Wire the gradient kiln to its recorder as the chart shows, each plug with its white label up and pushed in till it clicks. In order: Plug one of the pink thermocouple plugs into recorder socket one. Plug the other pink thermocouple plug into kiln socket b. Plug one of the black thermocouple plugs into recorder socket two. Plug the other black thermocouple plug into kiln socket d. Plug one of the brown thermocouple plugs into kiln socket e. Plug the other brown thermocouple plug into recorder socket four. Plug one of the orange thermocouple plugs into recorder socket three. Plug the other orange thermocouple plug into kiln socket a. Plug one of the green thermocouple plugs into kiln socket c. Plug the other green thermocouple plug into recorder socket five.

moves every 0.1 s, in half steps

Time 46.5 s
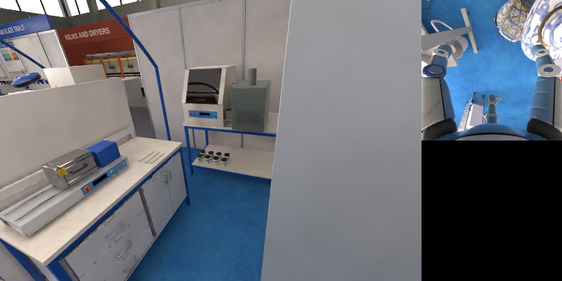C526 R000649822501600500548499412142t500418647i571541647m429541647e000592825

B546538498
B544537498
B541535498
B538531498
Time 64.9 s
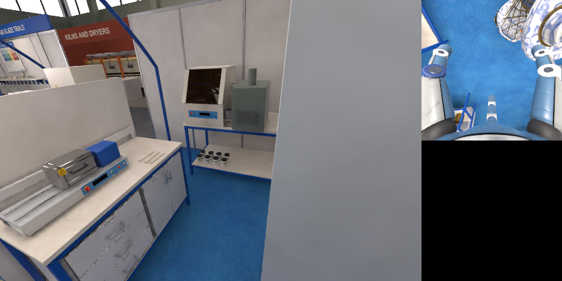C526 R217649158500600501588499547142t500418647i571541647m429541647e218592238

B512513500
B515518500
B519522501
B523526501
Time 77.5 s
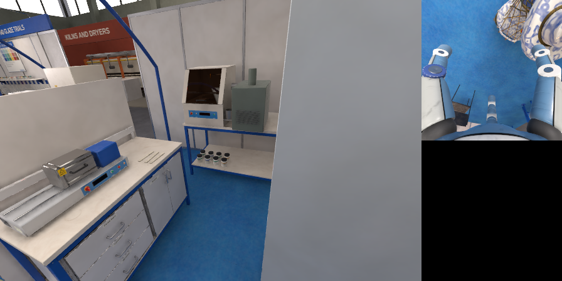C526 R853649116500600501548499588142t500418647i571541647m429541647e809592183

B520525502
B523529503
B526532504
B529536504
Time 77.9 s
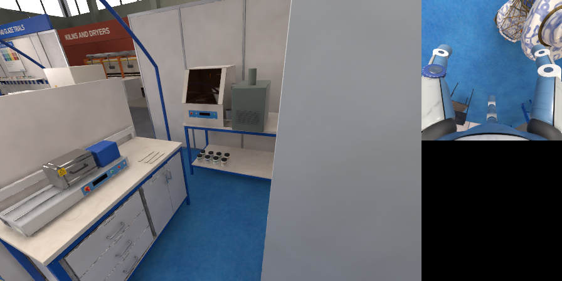C526 R867649122500600501547499588142t500418647i571541647m429541647e823592189

B532540504
B534543504
B536545505
B538548505
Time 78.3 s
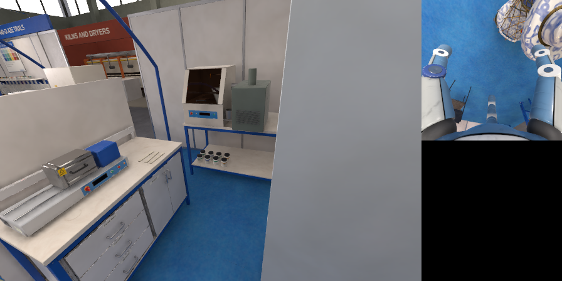C526 R889649132500600501546499589142t500418647i571541647m429541647e844592198

B541551505
B542553505
B543555506
B545556506
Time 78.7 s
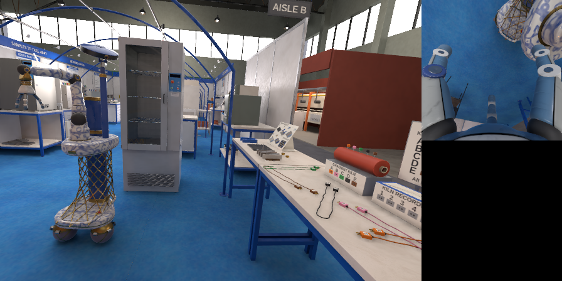C511 R181535609501600501600499500142t500418647i571541647m429541647e219477680

B546558506
B546559506
B547560506
B548559506
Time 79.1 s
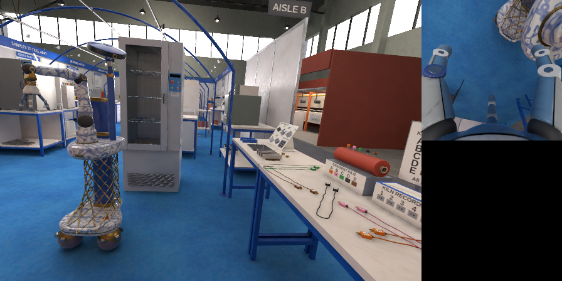C511 R207534589501600501600499502142t500418647i571541647m429541647e244477660

B548559506
B547560507
B546559507
B546558506
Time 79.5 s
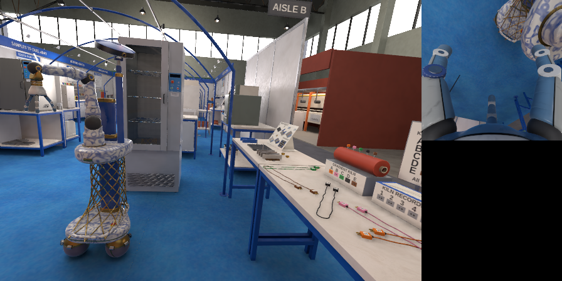C511 R234534568500600501600499504142t500418647i571541647m429541647e270477640

B545557506
B544555506
B542553505
B541551505
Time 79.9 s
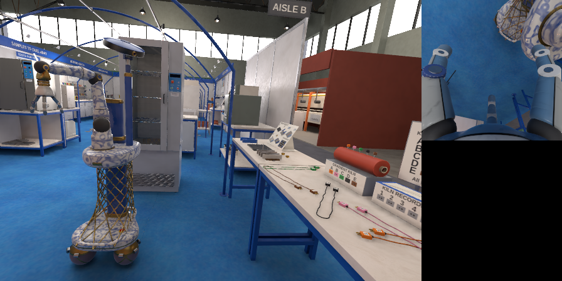C511 R259534549500600501600499505142t500418647i571541647m429541647e294477622

B539549505
B537546505
B534543505
B532540504
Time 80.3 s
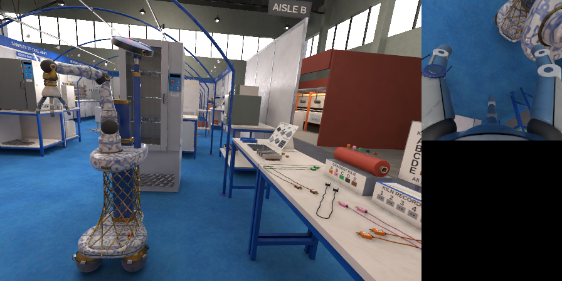C511 R281534534500600501600499507142t500418647i571541647m429541647e314477607

B529537504
B527533503
B524529503
B521526503
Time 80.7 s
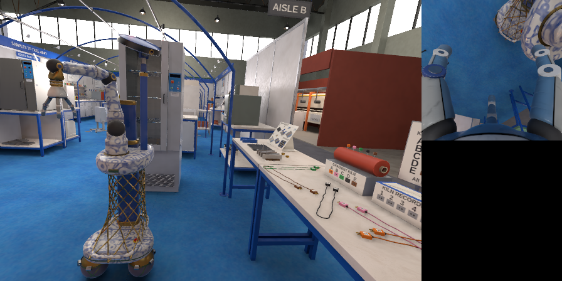C511 R297534523500600501600500508142t500418647i571541647m429541647e329477597

B517522502
B514518502
B510513501
B507509501
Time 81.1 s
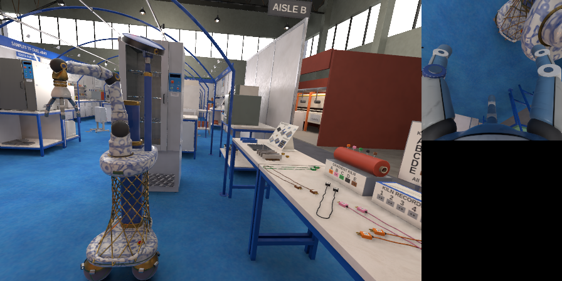C511 R306534517500600501600500508142t500418647i571541647m429541647e338477591

hold
B502501502
B505501505
B509502511
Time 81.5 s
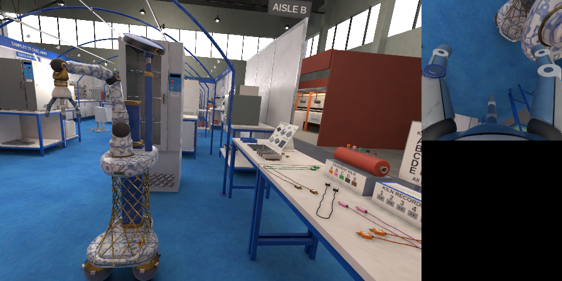C511 R307534516501600501600499509142t500418647i571541647m429541647e339477589

B513503517
B518505523
B523506528
B527507533
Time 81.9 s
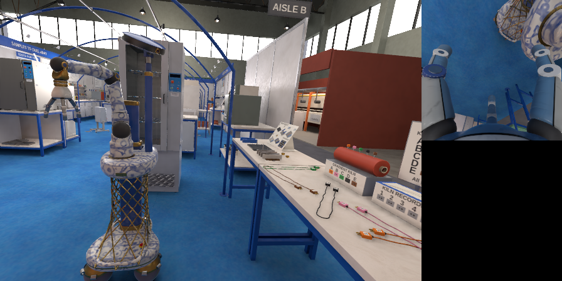C511 R315534505500600501599499516142t500418647i571541647m429541647e341477581

B530508538
B534510543
B538511548
B541512552
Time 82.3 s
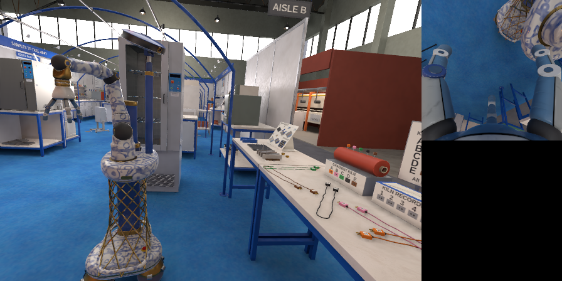C511 R330534487500600501596499528142t500418647i571541647m429541647e348477565

B543512555
B546513558
B549514562
B551515564
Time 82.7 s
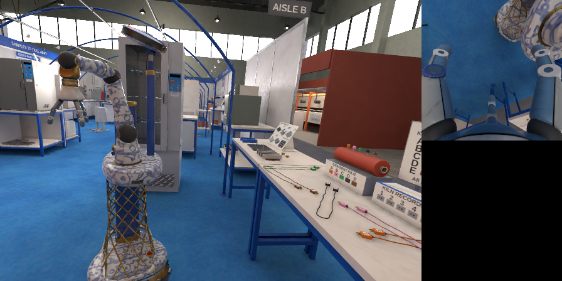C511 R355534465500600501590499544142t500418647i571541647m429541647e359477545

B552516565
B553516567
B553516568
B554516568
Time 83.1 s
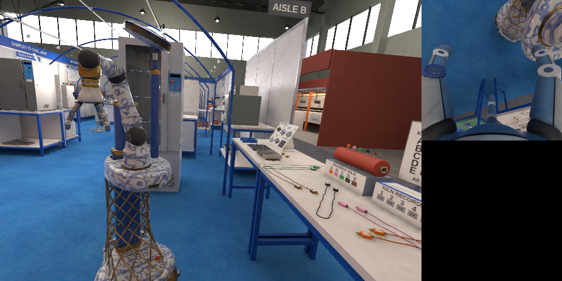C511 R388535445500600501580499561142t500418647i571541647m429541647e376477525

B554517568
B553517567
B552516566
B551515565
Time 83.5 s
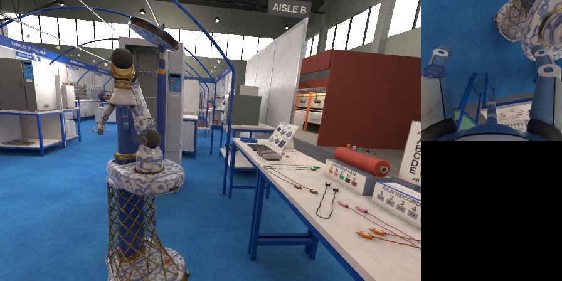C511 R425534433500600501566499575142t500418647i571541647m429541647e397477508

B550514563
B548514560
B545513557
B542513553
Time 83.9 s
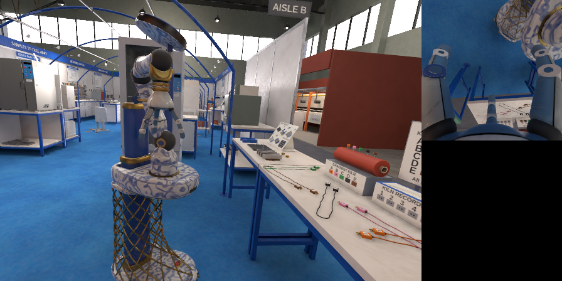C511 R459535428499600501552499586142t500418647i571541647m429541647e418477497

B539511549
B536510546
B533509541
B529508536
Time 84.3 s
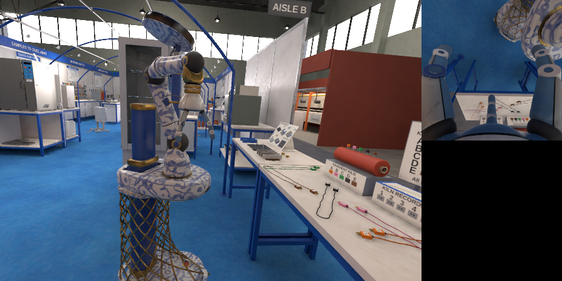C511 R485535428499600501539499592142t500418647i571541647m429541647e435477491

B525507531
B520505526
B516504520
B512503514
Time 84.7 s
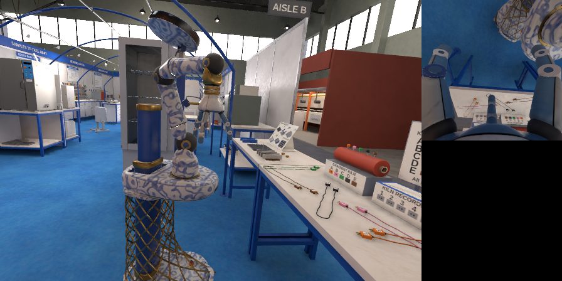C511 R501535430499600501532499595142t500418647i571541647m429541647e446477489

B507502508
hold
hold
hold
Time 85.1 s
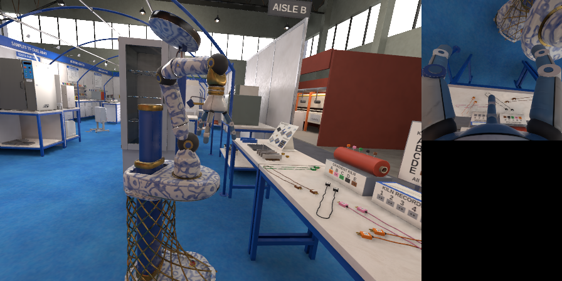C511 R503534430499600501531499595142t500418647i571541647m429541647e448477488

hold
E496502
E478511
E447527
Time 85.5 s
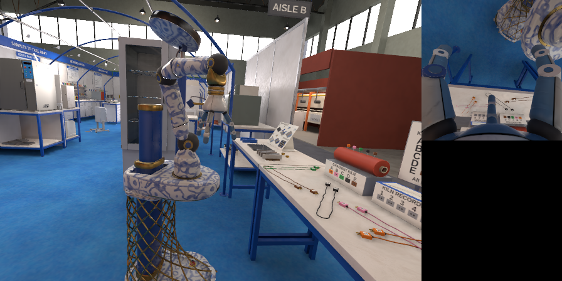C511 R503534430499600501531499595142t500418647i571541647m429541647e448477488

E413545
E385559
E372565
E376563
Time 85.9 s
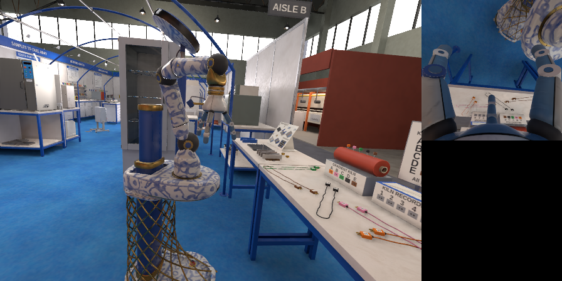C511 R503534430499600501531499595142t500418647i571541647m429541647e448477488

E397552
E431535
hold
hold
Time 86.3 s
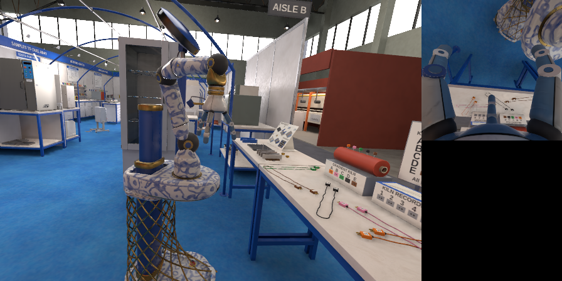C511 R503534430499600501531499595142t500418647i571541647m429541647e448477488

hold
hold
hold
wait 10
R511502503t500501500i499500500m501500500
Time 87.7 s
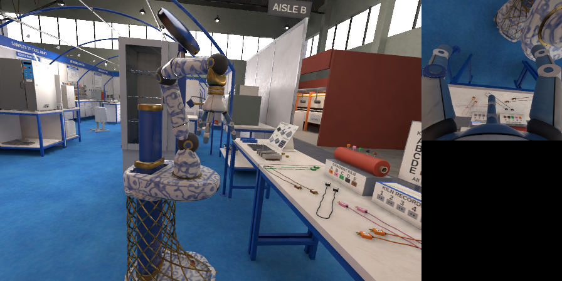C511 R503534430499600501531499595142t500418647i571541647m429541647e448477488

R520504504t500505500i496498500m504498500
R518502503
Rt500504500i496498500m504498500
Rt500503500i497498500m503498500
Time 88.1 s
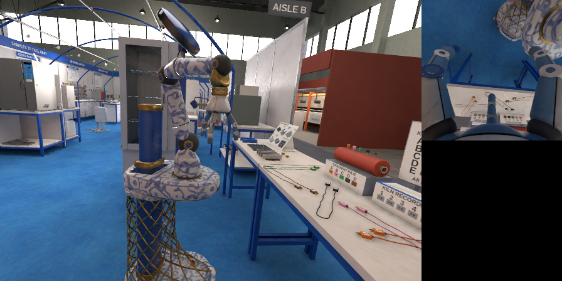C511 R506535431499600501531499595137t500423647i566538647m434539647e450477488

Rt500503500i497498500m503498500
Rt500503500i497498500m503498500
Rt500503500i497498500m503498500 B503499502
Rt500503500i497498500m503498500 B507498504
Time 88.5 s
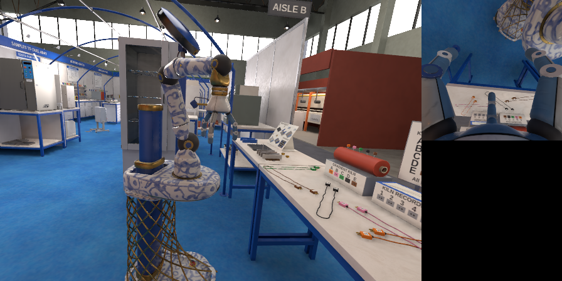C511 R507535431500600501530499595127t500428647i561536647m439536647e450477488

Rt500503500i497498500m503498500 B512496506
Rt500503500i497498500m503498500 B518494509
Rt500503500i497498500m503498500 B524492513
Rt500503500i497498500m503498500 B528490515
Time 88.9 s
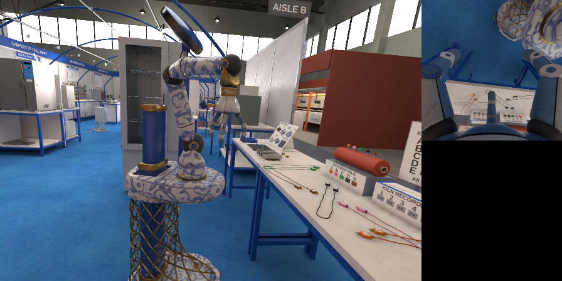C511 R515535428499600501528499596119t500432647i558534647m442534647e457477483

Rt500503500i497498500m503498500 B532488517
Rt500503500i497498500m503498500 B537487520
Rt500503500i497498500m503498500 B542486522
Rt500503500i497498500m503498500 B545485523
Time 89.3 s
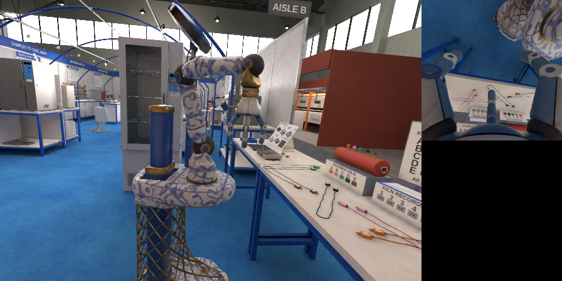C511 R535535420499600501522499598110t500436647i554531647m446531647e471477473

Rt500503500i497498500m503498500 B548484525
Rt500503500i497498500m503498500 B550484527
Rt500503500i496498500m503498500 B552483528
Rt500503500m504498500 B553482528
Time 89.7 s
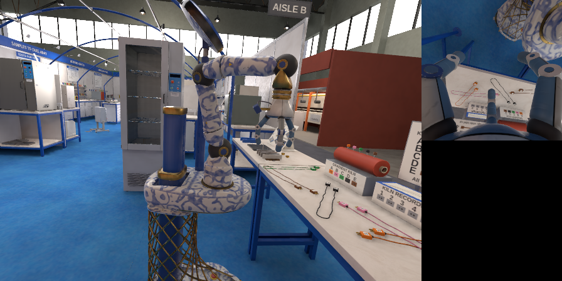C511 R560535413499600501514499599102t500440647i550529647m449529647e491477462

Rt500503500i496498500m504498500 B554482528
Rt500503500i496498500m504498500 B554483528
Rt500503500i496498500m504498500 B553483528
Rt500503500i496498500m504498500 B552483527
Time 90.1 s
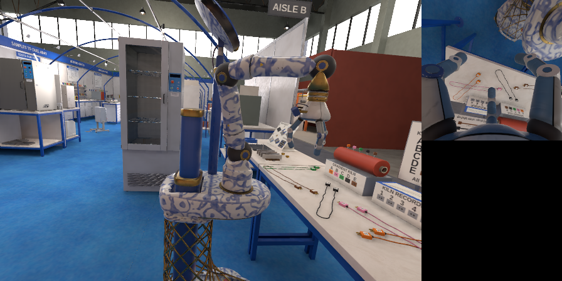C511 R586535408499600501506499600093t500444647i546527647m454526647e514477451

Rt500503500i496498500m504498500 B550483526
Rt500504500i496498500m504498500 B548484525
Ri496498500m504498500 B545485524
Rt500504500i496498500m504498500 B542486522
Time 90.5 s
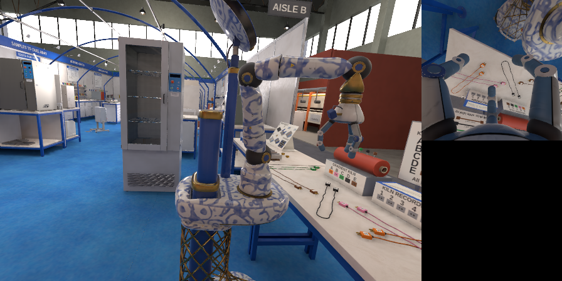C511 R610535405499600501498499600083t500448647i542524647m458524647e536477442

Rt500504500i496497500m504498500 B538487520
Rt500504500i496497498m504497498 B534488518
Rt500505499i496497496m504497496 B529490515
Rt500505499i495498494m504497495 B524492512
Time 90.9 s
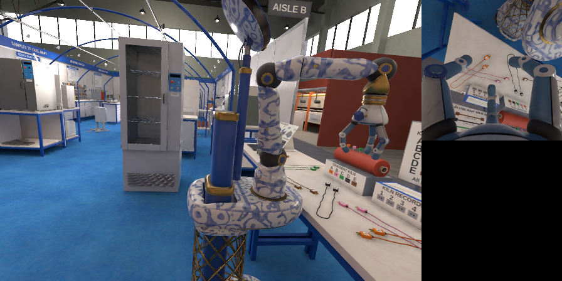C511 R627535404499600501493499600071t500453646i536520644m464521644e551477437

Rt500505498i496498494m504498494 B518494510
Rt500505497i496498494m504498494 B513495507
Rt500506494i496498494m504498494 B508497504
Rt500505494i496498494m504498494
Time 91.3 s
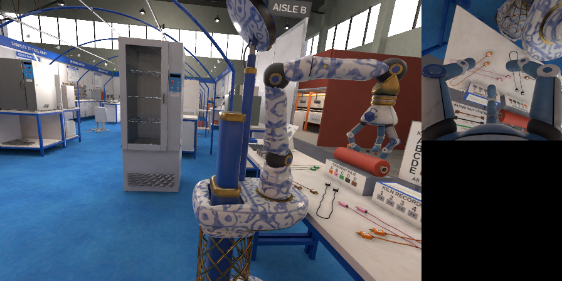C511 R632535404499600501492499600059t500460643i531518637m469518637e558477435

Rt500505494i496497495m504498495
Rt500504495i496497497m504498497
Rt500503496i496497499m504498499
Rt500503496i496498500m504498500
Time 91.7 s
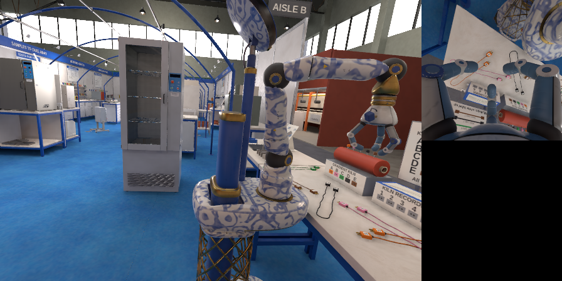C511 R632535404499600500491499600046t500466635i525514632m474515633e558477435

Rt500503497i496498500m504497500
Rt500504498i496498500m504497500
Rt500504499i496498500m505497500
Rt500504500i496498500m505498500
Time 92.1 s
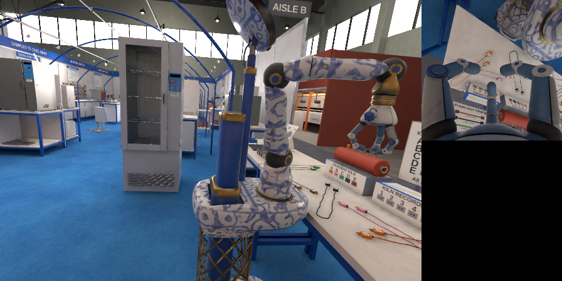C511 R632535404499600500491499600035t500471632i521512632m479512633e558477435

Ri496498500m505498500
Rt500505500i496498500m505497500
Rt500505500i496498500m504497500
Rt500505500i496498500m504497500
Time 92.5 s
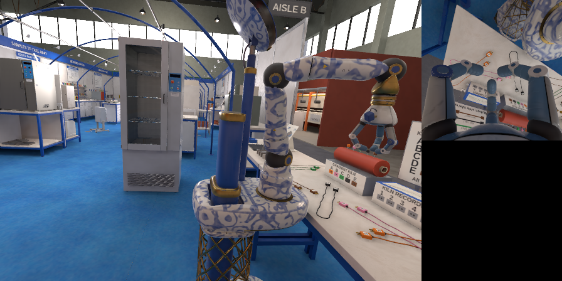C511 R632535404499600500491499600024t500476633i516510632m485509633e558477435

Rt500505500i496497500m505497500
Rt500505500i496497500m505497500
Rt500505500i496497500m505498500
Rt500505500i496498500
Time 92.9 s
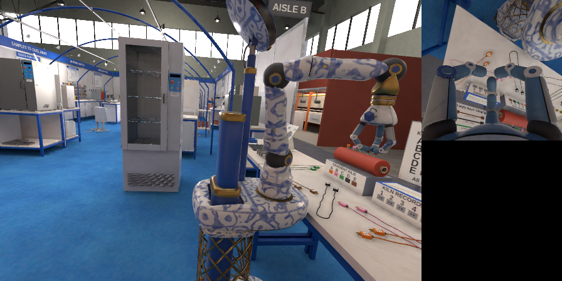C511 R632535404499600500491499600012t500482633i511506633m490506633e558477435

Rt500505500i497498500
Rt500505500
R506506504502498500500t500505500
R513516511t500501499i497499498m502498498
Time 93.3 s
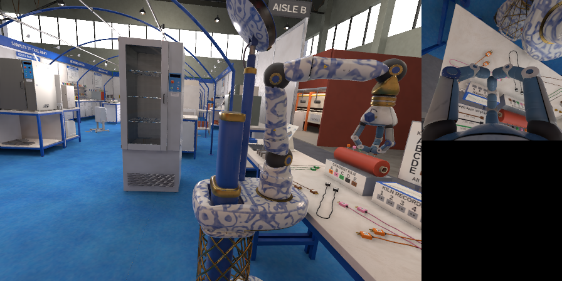C511 R633536405499600501491499600005t500488633i509505633m492505633e558477435

R526530522506496500500t500504497i493496495m506496495
R536542533508492501500t500501500i500501500m499500500
R549554542510490499500t500501501
R556566551514488499500i502502502
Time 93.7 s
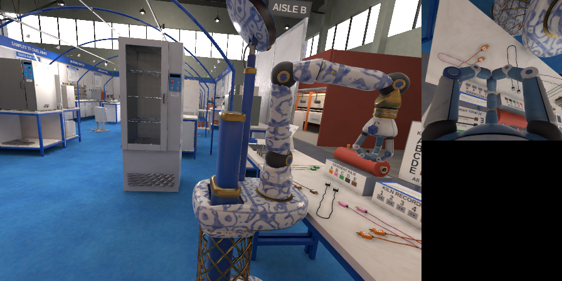C511 R641546413498600508485492599003t500490632i508505632m492505632e566475437

R562572555514486501500
R564574559514486501500
R564574559514488501500
R566574557514488499500
